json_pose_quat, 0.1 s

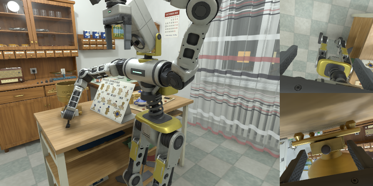R 311 -578 50, -29 -91 -28, 95 -30 1, 80. L 307 148 528, 0 0 -100, 0 -100 0, 110. Base. Camera 615 666 524, -59 -76 -27, -79 62 -1
{"right": {"position": [0.311, -0.578, 0.050], "rotation": [0.355, 0.647, 0.471, -0.483], "gripper": 0.080}, "left": {"position": [0.307, 0.148, 0.528], "rotation": [0.000, -1.000, 0.000, 0.000], "gripper": 0.110}, "base": [0.000, 0.000, 0.000]}

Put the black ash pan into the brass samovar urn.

{"right": {"position": [0.316, -0.562, 0.050], "rotation": [0.368, 0.633, 0.461, -0.501]}}
